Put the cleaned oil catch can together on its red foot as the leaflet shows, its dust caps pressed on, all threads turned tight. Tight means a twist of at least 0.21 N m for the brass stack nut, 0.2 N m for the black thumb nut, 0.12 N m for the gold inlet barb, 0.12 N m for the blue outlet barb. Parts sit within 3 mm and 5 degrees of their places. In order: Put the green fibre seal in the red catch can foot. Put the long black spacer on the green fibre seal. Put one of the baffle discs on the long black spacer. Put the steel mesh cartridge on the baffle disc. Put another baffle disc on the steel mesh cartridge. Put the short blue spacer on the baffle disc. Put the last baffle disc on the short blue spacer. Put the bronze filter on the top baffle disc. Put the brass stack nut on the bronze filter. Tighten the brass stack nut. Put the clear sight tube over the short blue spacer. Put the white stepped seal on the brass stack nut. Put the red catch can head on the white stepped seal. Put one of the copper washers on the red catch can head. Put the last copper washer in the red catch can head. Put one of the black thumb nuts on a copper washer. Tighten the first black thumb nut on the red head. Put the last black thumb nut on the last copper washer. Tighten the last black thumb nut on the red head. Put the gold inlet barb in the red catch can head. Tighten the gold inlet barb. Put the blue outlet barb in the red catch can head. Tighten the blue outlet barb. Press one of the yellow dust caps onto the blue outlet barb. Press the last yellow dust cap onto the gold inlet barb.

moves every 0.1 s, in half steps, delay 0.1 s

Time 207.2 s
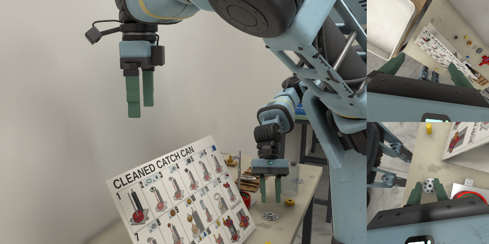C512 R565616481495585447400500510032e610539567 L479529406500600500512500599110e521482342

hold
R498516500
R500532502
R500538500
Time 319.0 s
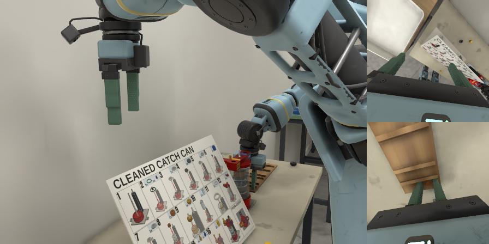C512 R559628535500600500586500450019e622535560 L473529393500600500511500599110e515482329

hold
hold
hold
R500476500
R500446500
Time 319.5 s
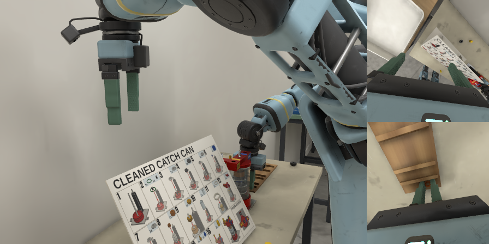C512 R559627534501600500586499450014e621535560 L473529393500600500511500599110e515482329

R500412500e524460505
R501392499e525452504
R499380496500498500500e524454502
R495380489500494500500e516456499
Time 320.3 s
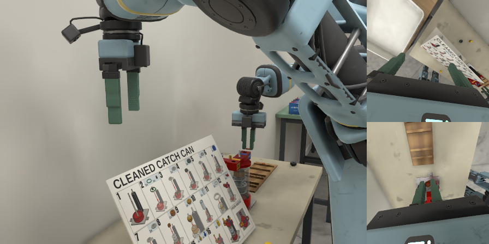C512 R555585526500600500594500467014e625519560 L473529393500600500511500599110e515482329

R453456401501438499500e409464473
R456466407500440500500e415468468
R469492435499458501500
R485520467499480501500
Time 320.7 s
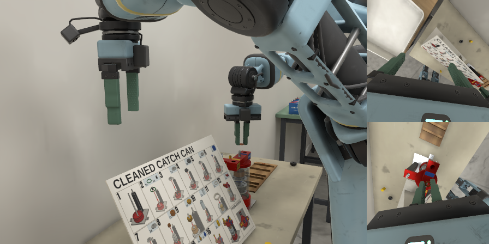C512 R545576506500600501599499511014e607512554 L473529392500600500511500599110e515482329

R496524490499492499500
R499510499
hold
hold
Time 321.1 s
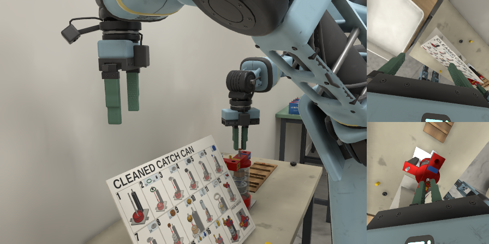C512 R544580503501600500599499517014e602513553 L473529393500600500512500599110e515482329

R500502500
R500506503501502501500
R500510503
R500510500
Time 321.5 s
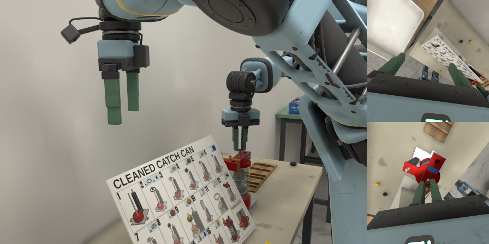C512 R544581503500600501599499516014e602513553 L473529393500600500511500599110e515482329

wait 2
R500500500
hold
R500502500
R500516500
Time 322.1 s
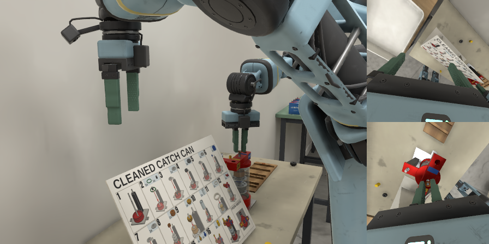C512 R544582503500600501599500516014e602514553 L473529393500600500511500599110e515482329

R500528500
R500522500
R500508500
hold
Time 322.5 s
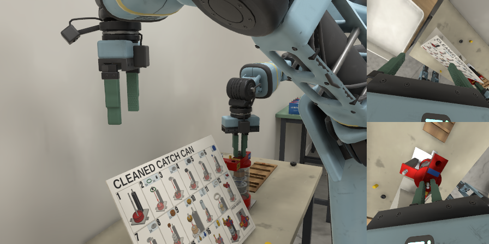C512 R544586503500600501599499516015e601516553 L473529393500600500511500599110e515482329

hold
R500500500500500500510
hold
hold
hold
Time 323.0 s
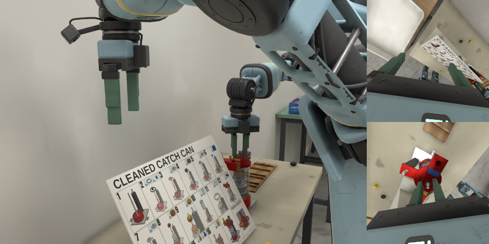C512 R544586503500600501599500516024e601516553 L473529393500600500511500599110e515482329

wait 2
R498484518
R498470538
R509474565499510501500
R526494588497522500500
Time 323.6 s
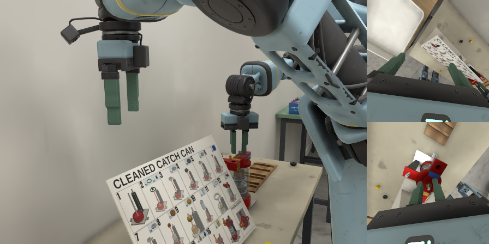C512 R544584506500600501599500516024e604515554 L473529393500600500511500599110e515482329

R542518600499530499500e586514526
R550534599500534500500e586518521
R550540596500534500500
R550538596501534499500
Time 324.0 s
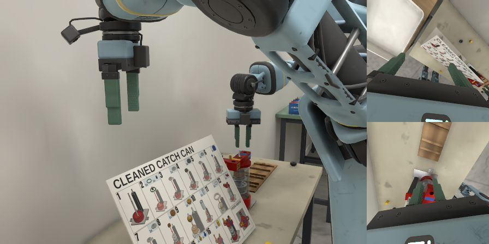C512 R551585527500600499600500496024e621518559 L473529393500600500511500599110e515482329

R554540598501536499500
R554542598500536500500
R551540598500536500500
R551540598501536499500
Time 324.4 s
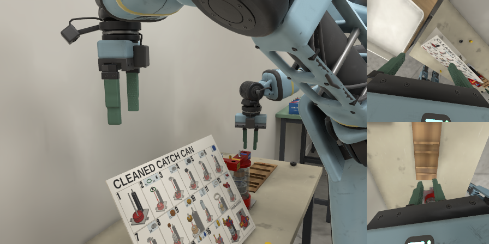C512 R562594548500600499595499470024e638524561 L473529393500600500511500599110e515482329

R551540598500536500500
R551540598500534500500e537510495
R552538596501534499500e528506495
R551538598503536500500e521508496
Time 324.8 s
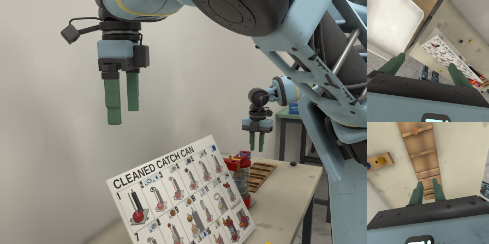C512 R573602569501600499584499446024e648528560 L473529393500600500511500599110e515482329

R550538596501536501500
R547540588500532500500
R534536562500522500500
R517534533501512499500
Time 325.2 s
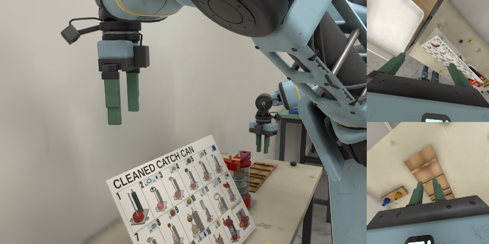C512 R584611589500600499568499426024e650530559 L473529393500600500511500599110e515482329

R507522513
hold
hold
hold
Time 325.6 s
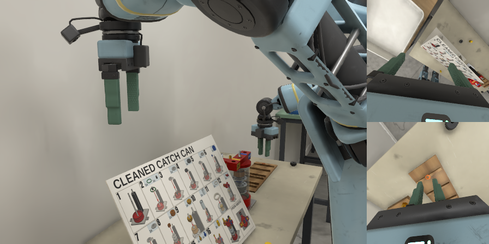C512 R587615594501600499564499423024e649531559 L473529393500600500511500599110e515482329

R500516500
R500530500
R500538500
R500534500
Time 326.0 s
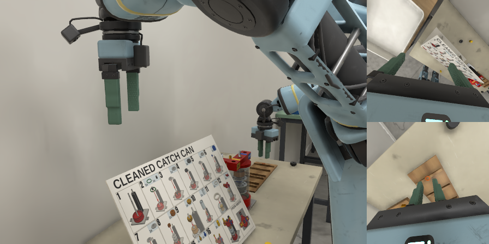C512 R587618594501600499564499423024e648532560 L473529393500600500511500599110e515482329

R500530500
R500524500
R500514500
hold
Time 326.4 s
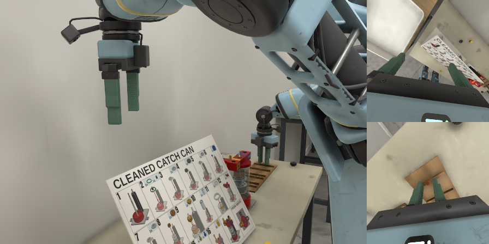C512 R587625594501600499564499423024e646534560 L473529393500600500511500599110e515482329

hold
R500504500500500500488
hold
hold
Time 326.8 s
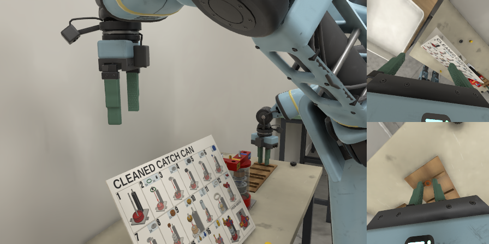C512 R587625594500600500564500423024e646534560 L473529393500600500511500599110e515482329

hold
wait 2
R499480496
R492456486499494501500
R470444457499476501500
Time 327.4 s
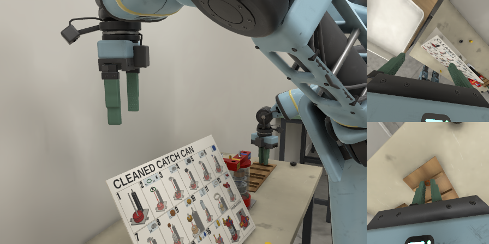C512 R586624593501600500564499423014e646534560 L473529393500600500511500599110e515482329

R450448424500460500500e496480501
R436450409501450499500
R433452406500448500500
R436456406500448500500
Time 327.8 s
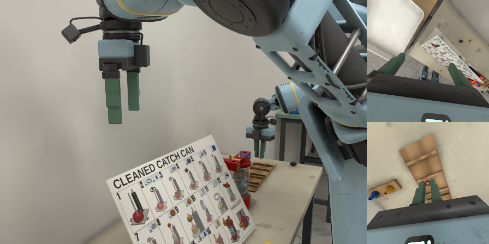C512 R579614582500600500578500438014e647530560 L473529393500600500511500599110e515482329

R438456405500450500500
R438456405500450500500e448478503
R435454405499448501500
R438454408499448499500
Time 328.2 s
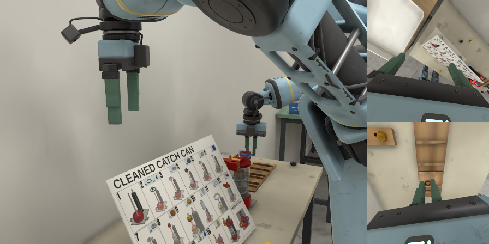C512 R565604562500600500596500472014e638526561 L473529393500600500511500599110e515482329

R436456406499448499500
R436454406500450500500
R436454406500450500500e418470486
R436454406499450501500e414468479
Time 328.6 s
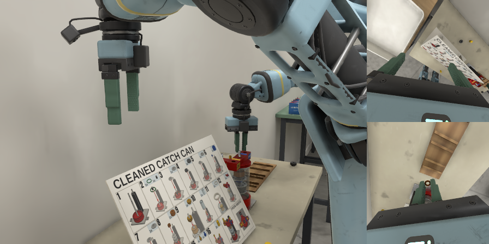C512 R550593539501600500599499515014e623522560 L473529393500600500511500599110e515482329

R436456406499448501500e414472474
R438454408500450500500
R442462415500454500500
R461492441500468500500
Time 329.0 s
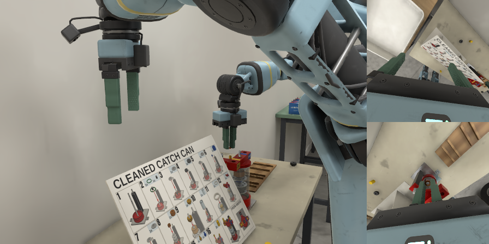C512 R536583519500600500586499550014e604515554 L473529393500600500512500599110e515482329

R480520470500484500500
R495522491497494500500
hold
hold
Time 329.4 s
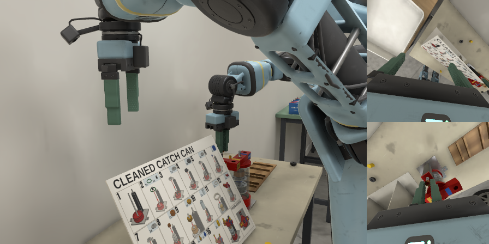C512 R531584511501600500577499564014e596516550 L473529393500600500511500599110e515482329

hold
R499506499
R497510500
R499512501
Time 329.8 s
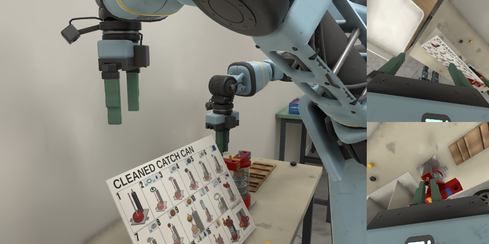C512 R531585510500600499577500564014e596516551 L473529393500600500511500599110e515482329

R500510500501500501500
hold
hold
hold
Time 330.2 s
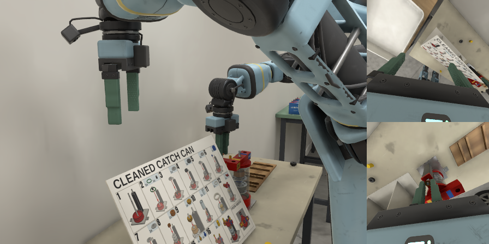C512 R531587510500600500577500564014e596517551 L473529393500600500511500599110e515482329

R500516500
R500528500
R500522500
hold
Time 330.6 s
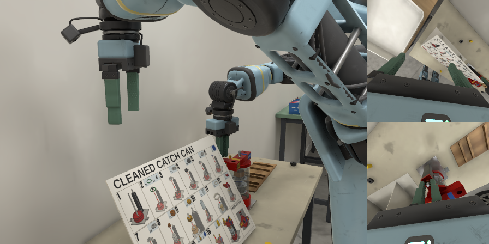C512 R531590510500600500577500564014e595519551 L473529393500600500511500599110e515482329

hold
hold
R500502500501500499510
hold
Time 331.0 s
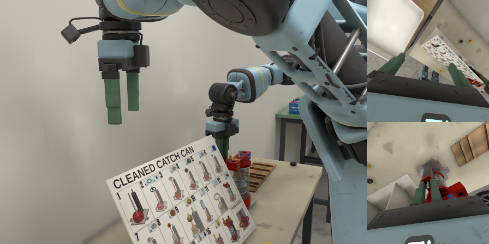C512 R531590510500600500577500564017e595519551 L473529393500600500511500599110e515482329

hold
hold
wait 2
R500484500
R500464500
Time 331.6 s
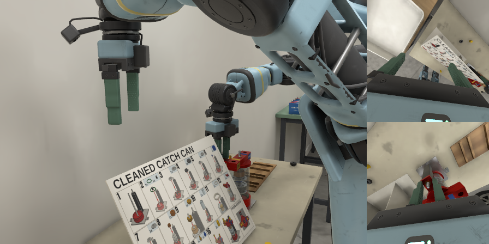C512 R531591510501600501577499564024e595519550 L473529393500600500511500599110e515482329

R500446500
R500440500e507466499
R500448500
R500464500
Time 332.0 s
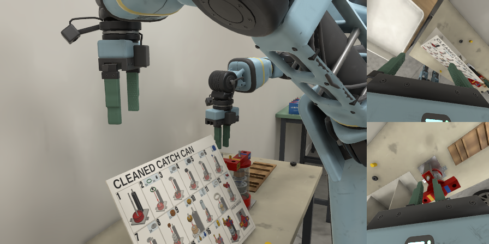C512 R530579511500600501577499564024e596514550 L473529393500600500511500599110e515482329

R500480500
R500494500
hold
hold
B503502500
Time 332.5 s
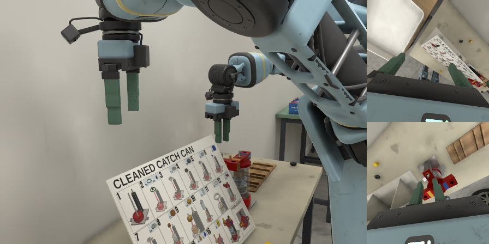C512 R531575511501600501577499564024e596512550 L473529393500600500512500599110e515482329

B513509500
B525517500
B535524500
B538526500
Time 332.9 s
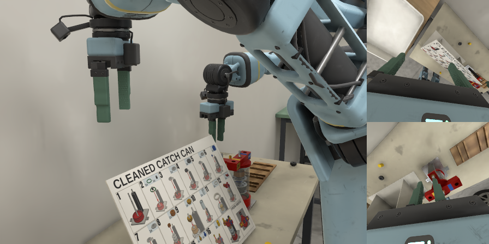C512 R526575510500600501577500564024e590512549 L469528392499600500512500599110e509482328

B534524500
B524517500
hold
R510498502499500501500
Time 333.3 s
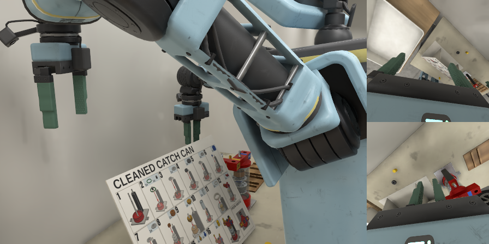C512 R506576508501600501577499564024e573512548 L448530390501600500511500599110e491482327

R510498502
hold
hold
hold
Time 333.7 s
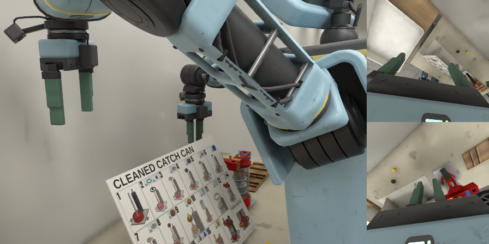C512 R508575508500600500577500564024e573512548 L450529391500600500512500599110e492482327

R500500500
hold
hold
hold
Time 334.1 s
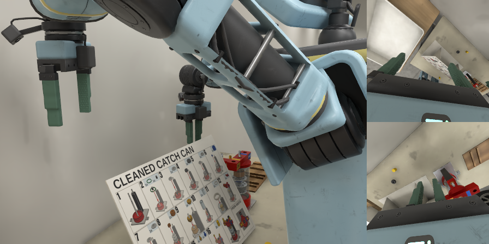C512 R507575508500600500577500564024e573512548 L450529390500600500512500599110e492482327

R517508515
R540514531500500500503
R567522550
R585528563
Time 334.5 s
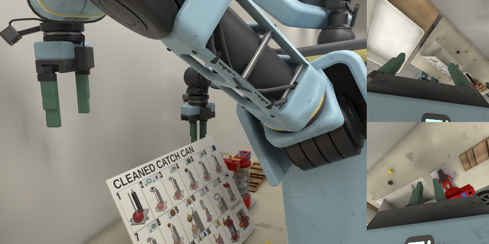C512 R511577511501600500577500564027e578513550 L449529390500600500511500599110e491482327

R591532568
R590530569
R591532570e614522516
R591532570500500500503
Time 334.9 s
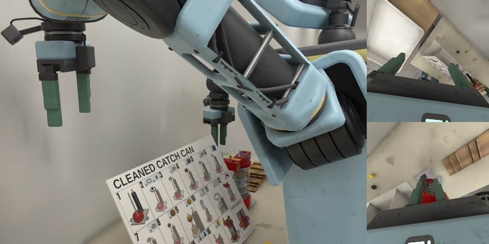C512 R532584528500600500577500564027e600519557 L449529390500600500511500599110e491482327

R590530569
R593532569
R591532570
R593532569501502499500
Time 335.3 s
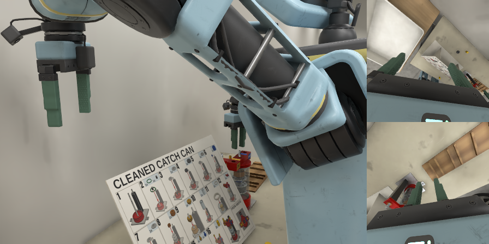C512 R552591543500600499577501564030e624525557 L449529390500600500511500599110e492482327

R591532568
R591532570500500500503
R591532570500500500500
R591530570e572522462
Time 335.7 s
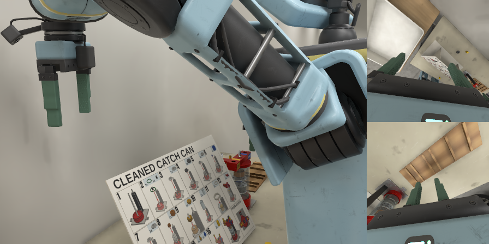C512 R571598558500600499577501563033e646531551 L450529390500600500511500599110e492482327

R590530569e559522463
R591532570501500499503e553518463
R590530572e543514467
R593534569e536508471
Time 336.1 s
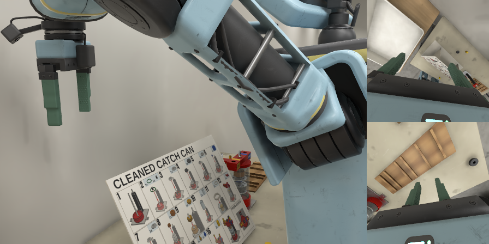C512 R588603571500600500578500563036e659535542 L450529390500600500512500599110e492482327

R591532570e528508477
R590530569e520508481
R589532568e512506489 L500500500
R585530563500502500503e504504496
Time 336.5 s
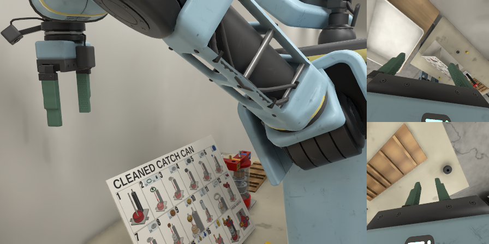C512 R608610586500600500578500563036e665537538 L449529390500600500512500599110e492482327

R558528547
R535534525
R511518512
R503506503
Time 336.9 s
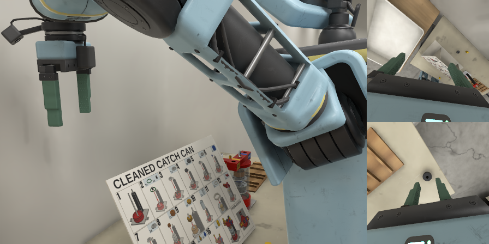C512 R622618596500600499578501562039e665537538 L450529391500600500511500599110e491482327

hold
hold
R497516500500498500500
R494532500
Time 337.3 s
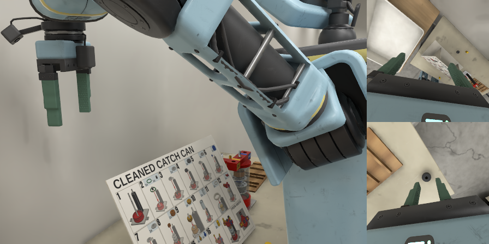C512 R622618596500600500578500562039e665537538 L450529390500600500512500599110e492482327

R493536498
R494532500
R497530500501498499500
R500524500
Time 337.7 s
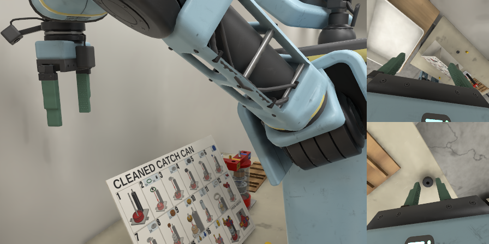C512 R621626596500600500577500563039e662536540 L449529390500600500511500599110e491482327

R500514500500500500500
hold
hold
R500500500500500500480
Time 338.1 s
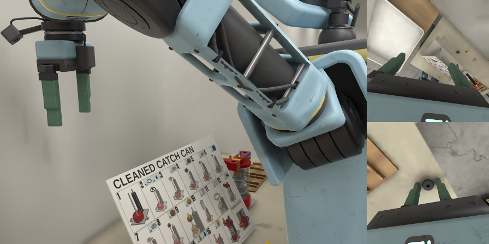C512 R621628596501600500577500564039e661536542 L450529390500600500511500599110e492482327

hold
hold
hold
hold
R500500500500500500493
R500500500500500500504
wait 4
R500474500
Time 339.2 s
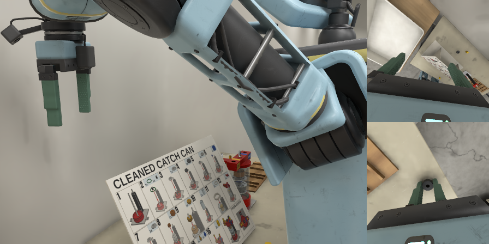C512 R621628596501600500577500564025e661536542 L450529390500600500511500599110e492482327

R497446497500496500500
R484430477500470500500
R466428455500440500500
R451442439500418500500
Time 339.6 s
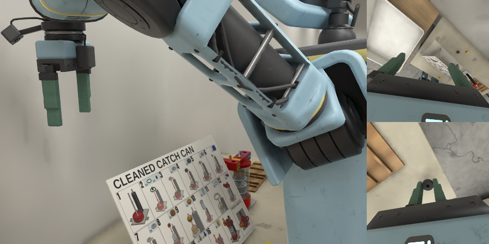C512 R619619595500600500571500570025e665536538 L450529391500600500511500599110e492482327

R443458430499404499500
R438468429499398499500e504498496
R438470429499398499500e500502500
R440468428499400501500e497500503
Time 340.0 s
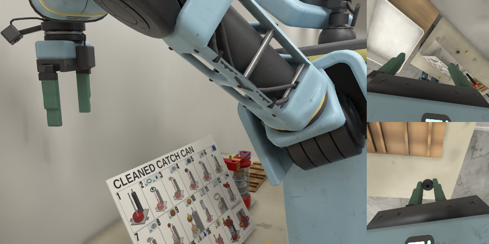C512 R608609580501600500512500599025e668534536 L449529390500600500511500599110e491482327

R440466428499400501500e491496508
R440468428499398499500e483494516
R440470428499400499500e478494521
R440468428499400501500e474496522
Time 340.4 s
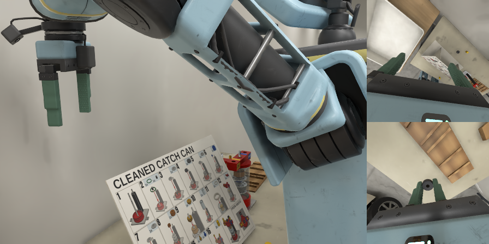C512 R596602567501600500448500586025e666534537 L450529390500600500512500599110e491482327

R441468429500400500500e465494527
R440468428500398500500e457492533
R438468426499398499500e447490537
R438468429499400499500
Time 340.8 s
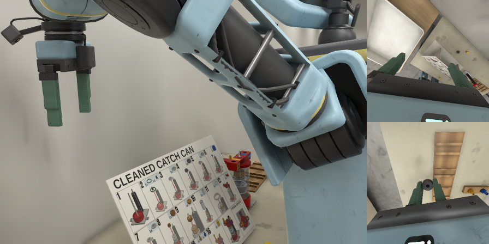C512 R582595549501600501402501518025e659533543 L450529390500600500511500599110e491482327

R441470429499400499500
R440468428499398501500
R440468428499400501500
R440468428499400499500
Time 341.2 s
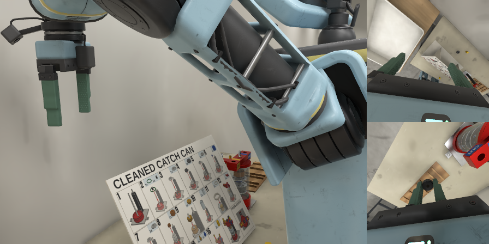C512 R569588534500600501416501446025e644530552 L449529390500600500511500599110e492482327

R440468428499400499500e397472528
R440468428500398500500e393466521
R440466428500398500500
R440468428499398499500
